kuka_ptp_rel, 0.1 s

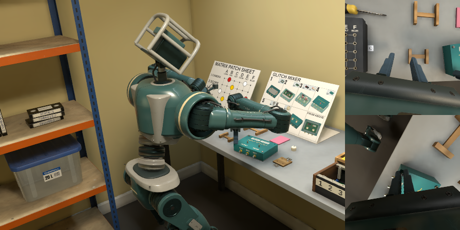R joints 77 26 -88 112 -102 89 -51, 373 -47 57, -1 2 -100, 70 72 1, 7. L joints 93 54 -100 132 -120 74 73, 425 162 114, 45 -9 -89, -18 -98 1, 40. Torso joints 374. Base. Camera -654 -1226 828, 47 80 -37, 84 -53 -9

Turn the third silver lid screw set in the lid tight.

R: PTP_REL {A1 -0.79, A2 -0.11, A3 0.89, A4 -0.14, A5 -0.36, A6 0.87, A7 12.99}
R: GRIP(0.4)
